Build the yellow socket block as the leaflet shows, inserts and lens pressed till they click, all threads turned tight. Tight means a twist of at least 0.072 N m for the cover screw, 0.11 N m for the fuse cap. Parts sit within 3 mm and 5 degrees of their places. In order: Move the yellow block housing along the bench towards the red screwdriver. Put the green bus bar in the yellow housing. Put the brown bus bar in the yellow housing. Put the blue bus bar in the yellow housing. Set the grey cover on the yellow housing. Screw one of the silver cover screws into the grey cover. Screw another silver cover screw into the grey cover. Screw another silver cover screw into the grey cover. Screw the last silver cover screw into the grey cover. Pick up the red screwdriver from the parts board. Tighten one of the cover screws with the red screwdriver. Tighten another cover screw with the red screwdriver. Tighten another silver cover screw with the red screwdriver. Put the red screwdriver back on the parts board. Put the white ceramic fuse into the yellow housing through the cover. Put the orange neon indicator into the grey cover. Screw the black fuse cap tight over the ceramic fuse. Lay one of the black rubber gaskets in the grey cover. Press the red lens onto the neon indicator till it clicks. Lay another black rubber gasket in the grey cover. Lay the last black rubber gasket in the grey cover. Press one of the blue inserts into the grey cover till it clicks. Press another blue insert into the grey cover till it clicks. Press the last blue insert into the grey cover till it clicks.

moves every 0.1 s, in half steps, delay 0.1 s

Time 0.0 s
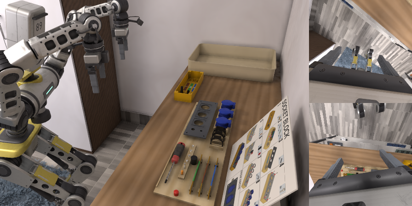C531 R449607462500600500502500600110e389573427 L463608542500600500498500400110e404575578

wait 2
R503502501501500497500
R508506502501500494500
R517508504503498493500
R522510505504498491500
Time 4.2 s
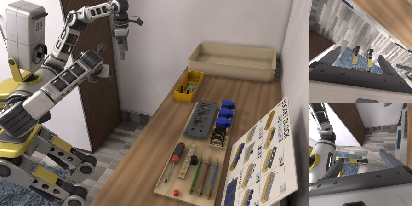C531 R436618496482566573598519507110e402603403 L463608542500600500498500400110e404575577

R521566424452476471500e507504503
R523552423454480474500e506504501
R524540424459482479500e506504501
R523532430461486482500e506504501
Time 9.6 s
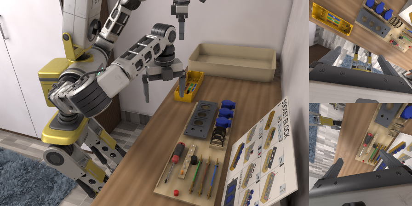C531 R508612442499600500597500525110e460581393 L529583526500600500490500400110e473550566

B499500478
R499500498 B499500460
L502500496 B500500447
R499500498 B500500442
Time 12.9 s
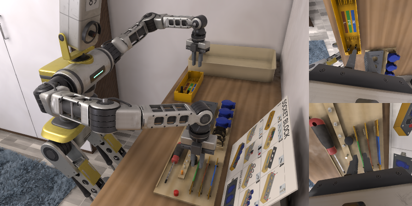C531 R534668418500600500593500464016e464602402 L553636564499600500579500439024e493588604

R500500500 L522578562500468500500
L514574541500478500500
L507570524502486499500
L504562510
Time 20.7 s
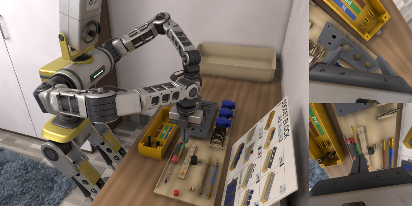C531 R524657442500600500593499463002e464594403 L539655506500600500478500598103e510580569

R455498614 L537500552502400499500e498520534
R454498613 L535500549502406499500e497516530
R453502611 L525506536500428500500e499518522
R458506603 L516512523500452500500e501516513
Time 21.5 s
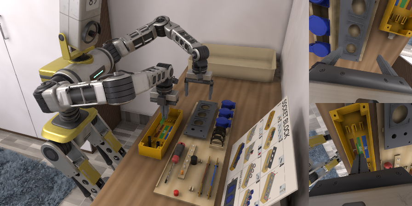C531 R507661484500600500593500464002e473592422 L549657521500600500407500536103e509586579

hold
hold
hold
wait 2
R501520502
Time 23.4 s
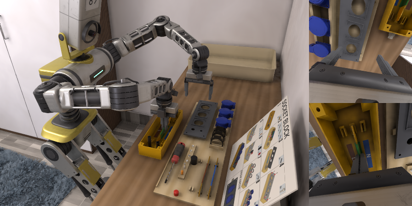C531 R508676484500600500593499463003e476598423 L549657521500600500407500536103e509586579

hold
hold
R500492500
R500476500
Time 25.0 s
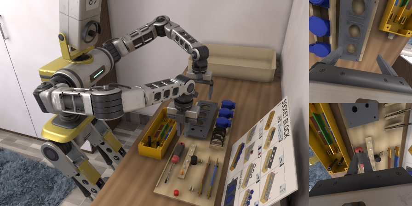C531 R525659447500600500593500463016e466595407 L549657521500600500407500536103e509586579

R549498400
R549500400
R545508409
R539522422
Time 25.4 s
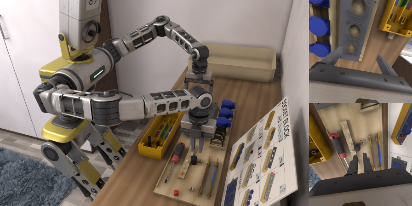C531 R536659425500600500593500463016e466598405 L549657521500600500407500536103e509586579

R529536444
R515544472
R505536492
R502516499
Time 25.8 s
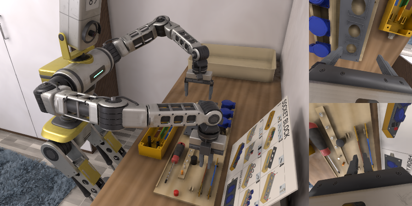C531 R540667415500600500593500463016e469604408 L549657521500600500407500536103e509586579

hold
hold
hold
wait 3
R500514500
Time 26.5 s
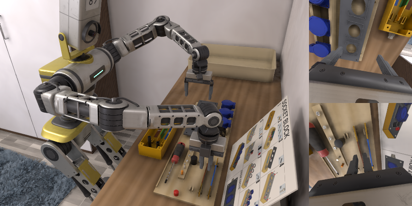C531 R541668415500600500593500463016e469605408 L549657521500600500407500536103e509586579

R502528499
R502532499
R501526502
hold
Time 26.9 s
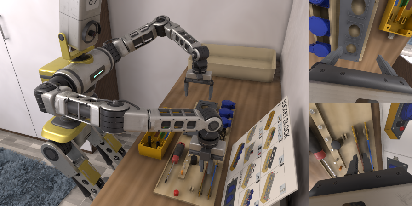C531 R541672415500600500593500463016e469608408 L549657521500600500407500536103e509586579

R500504500
hold
R500500500500500500484
hold
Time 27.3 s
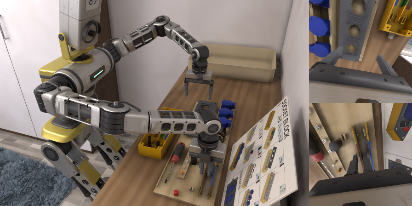C531 R541674415500600500593500463016e470609409 L549657521500600500407500536103e509586579

hold
hold
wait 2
R500484500
R498464501
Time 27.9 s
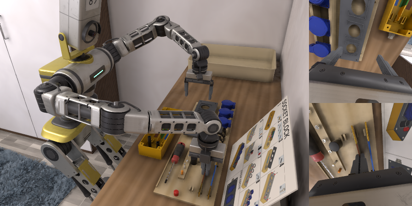C531 R541674415500600500593500463002e470609409 L549657521500600500407500536103e509586579

R495438508
R488424522e491450494
R471436553
R454460582
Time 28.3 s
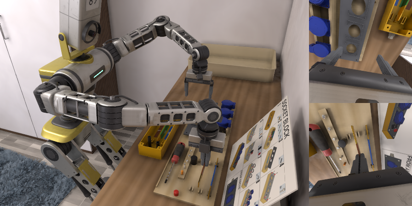C531 R540662417501600500593499463002e468602407 L549657521500600500407500536103e509586579

R447482596
R444494603501500502500
R442500604
R444500603
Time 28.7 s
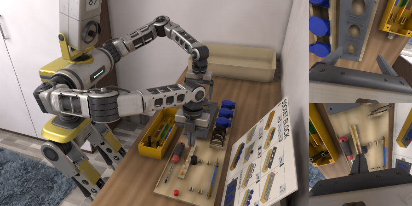C531 R529657437500600500593500463002e465595405 L549657521500600500407500536103e509586579

R444500603
R445500605
R443500606e519480538
R442500604
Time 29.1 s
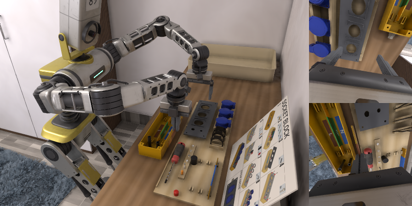C531 R516657460500600500593500463002e467592409 L549657521500600500407500536103e509586579

R444502600
R449506593
R465520566
R482534535
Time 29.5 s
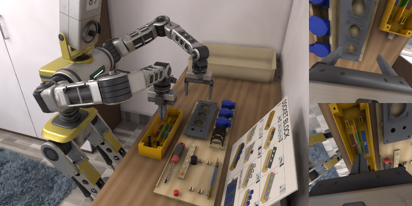C531 R504658482500600500593500463002e471588419 L549657521500600500407500536103e509586579

R493526511
hold
R500500500500498500500
hold
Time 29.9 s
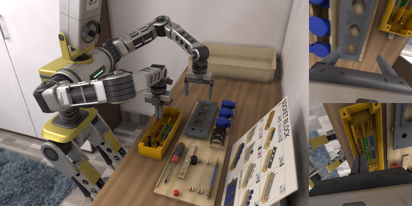C531 R502662486500600500593500463002e473590422 L549657521500600500407500536103e509586579

hold
hold
hold
R501520497
R501538497
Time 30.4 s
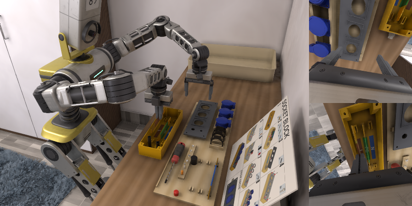C531 R502663486500600500593500464002e473591422 L549657521500600500407500536103e509586579

R500544500
R501536502
R500528500
R502520499
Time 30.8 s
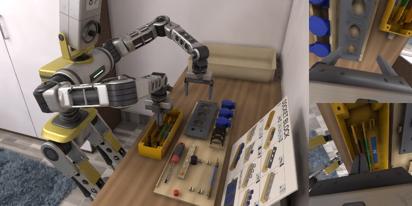C531 R502672486500600500593500464002e475595423 L549657521500600500407500536103e509586579

R500518500
R500516500
hold
R500502500
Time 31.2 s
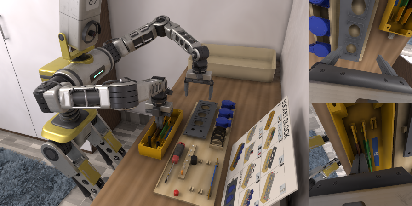C531 R502676486500600500593500464002e475597423 L549657521500600500407500536103e509586579

hold
hold
R500500500500500500510
R500500500500500500508
hold
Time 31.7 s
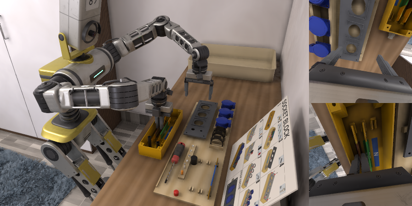C531 R502676486500600500593500464012e475598423 L549657521500600500407500536103e509586579

hold
R500492500
R500476500
R500460500
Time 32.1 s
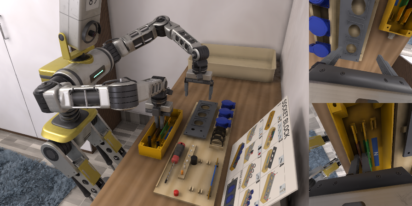C531 R502674486500600500593500464010e475597423 L549657521500600500407500536103e509586579

R500450500
R507444489500500500506e488466491
R519440470
R533454447
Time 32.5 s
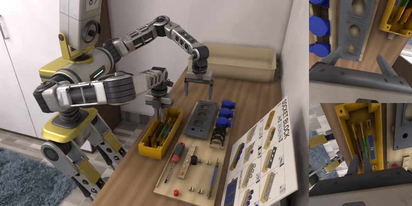C531 R503663484500600500593500464016e473592422 L549657521500600500407500536103e509586579

R547480424
R557496409
R559502405
R557502406
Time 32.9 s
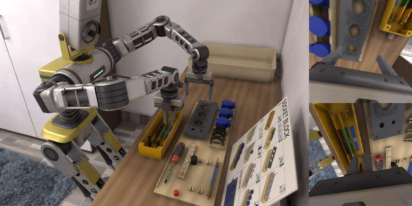C531 R514658467500600501593500464016e469591413 L549657521500600500407500536103e509586579

R556500407
R558500408
R558500408
R558500408
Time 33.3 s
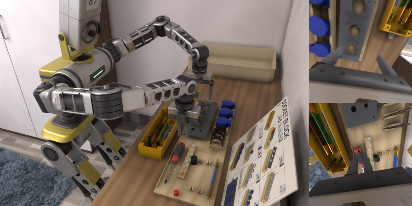C531 R526659447500600501593500464016e467594407 L549657521500600500407500536103e509586579

R558500408
R557500409
R559500409
R553508418
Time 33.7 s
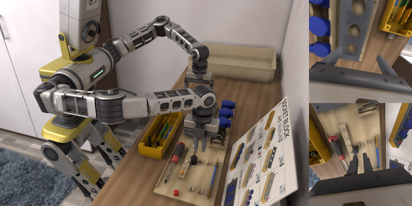C531 R539658426500600501593501464016e468599408 L549657521500600500407500536103e509586579

R542520434
R532528450
R520536471
R508540490
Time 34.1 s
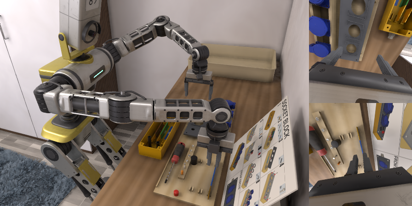C531 R547663412500600501593501464016e475606419 L549657521500600500407500536103e509586579

R503526498
hold
hold
hold
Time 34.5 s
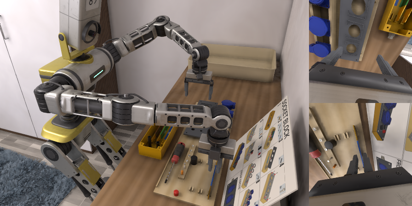C531 R548668412500600500593500464016e476609422 L549657521500600500407500536103e509586579

hold
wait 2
R501514502
R503528501500502500500
R503532501
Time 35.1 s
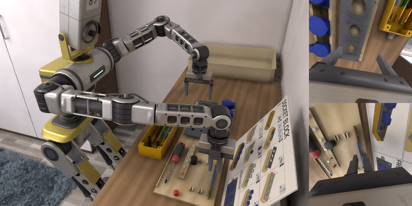C531 R548669412500600500593500464016e476610422 L549657521500600500407500536103e509586579

R500524500
R500514500
hold
hold
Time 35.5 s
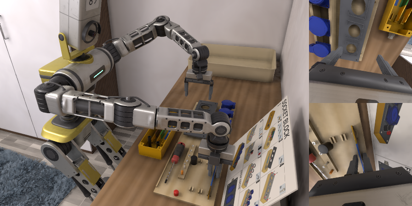C531 R548674412500600500593500463016e477613424 L549657521500600500407500536103e509586579

hold
R500500500500500500484
hold
hold
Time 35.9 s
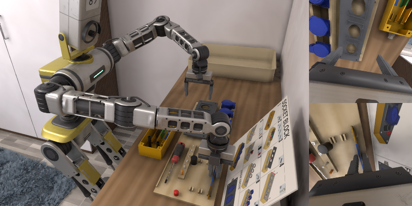C531 R548674412500600500593500463002e477613424 L549657521500600500407500536103e509586579

hold
hold
hold
R500486500
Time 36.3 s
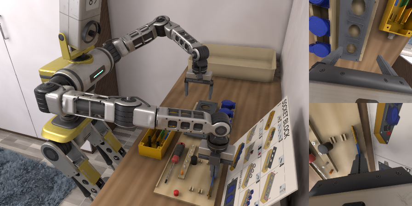C531 R548674412500600500593500463002e477613424 L549657521500600500407500536103e509586579

R498466501
R495438508
R491424520
R480440540
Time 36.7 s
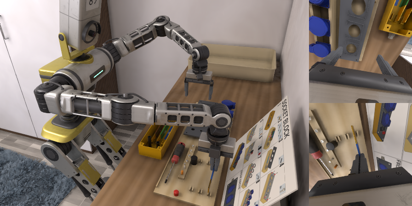C531 R547665413500600500593500463002e476609421 L549657521500600500407500536103e509586579

R471464560
R462480572e475464464
R456490588e480468475
R450498599e486476485
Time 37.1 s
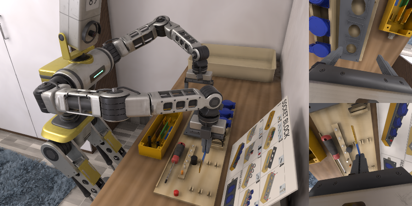C531 R541657427501600500593499463002e471599412 L549657521500600500407500536103e509586579

R448500602e496480498
R448500602
R449500604
R449500604
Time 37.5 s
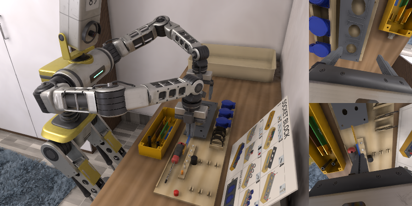C531 R529657449500600500593500463002e469594411 L549657521500600500407500536103e509586579

R448500602
R450500601
R450502599
R458510585
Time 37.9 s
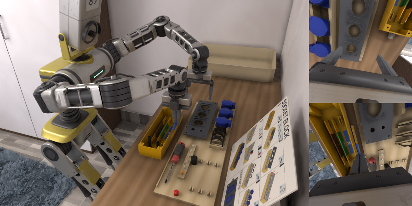C531 R518657472500600500593500463002e471592417 L549657521500600500407500536103e509586579

R474526553
R489532523
R497520507
hold
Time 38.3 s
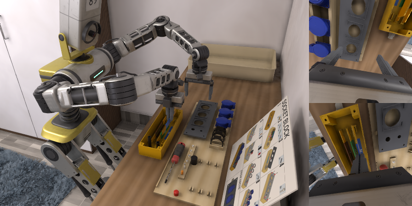C531 R513662482500600500593500463002e474593423 L549657521500600500407500536103e509586579

R500500500
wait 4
R499520498
R499538498
R499542498
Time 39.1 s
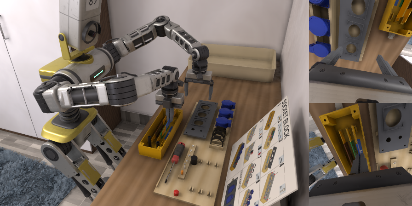C531 R513664482500600500593500463002e475594423 L549657521500600500407500536103e509586579

R500536500
R500528500
R500520500e503504505
R500516500
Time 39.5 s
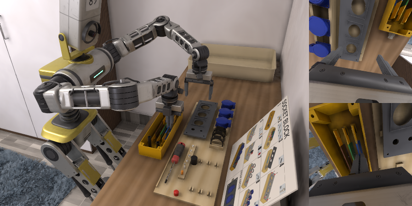C531 R513672482500600500593500463002e476598423 L549657521500600500407500536103e509586579

R500516500
hold
R500502500
hold
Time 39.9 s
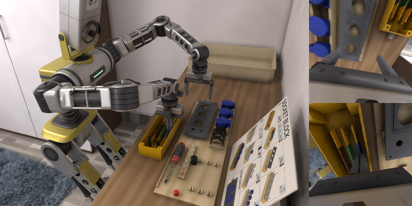C531 R513675482500600500593500463002e476599424 L549657521500600500407500536103e509586579

hold
R500500500500498500510
R500500500500498500508
hold
hold
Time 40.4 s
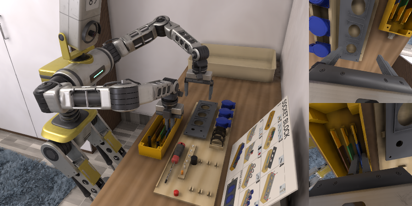C531 R513675482500600500593500464010e476599424 L549657521500600500407500536103e509586579

R500492500
R500476500
R500460500
R500450500
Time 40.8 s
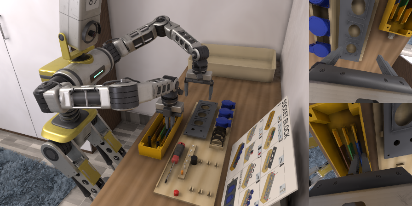C531 R513672482500600500593500464010e476598423 L549657521500600500407500536103e509586579

R502446492500494500508 L500492500
R506448480500480500500 L500478500
R512462458500458500500 L498476478
R518482430500432500500 L494488440
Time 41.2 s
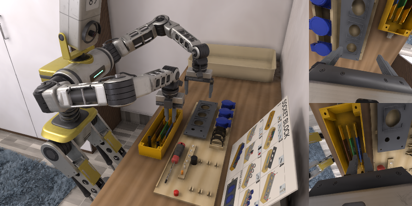C531 R514661479500600500597500475018e474593421 L549654520500600500407500536103e509585579

R524496413500414500500 L491506409
R526502404498406501500 L489522391
R525502403498402501500 L488532390
R525500403500402500500e473512456 L489536394
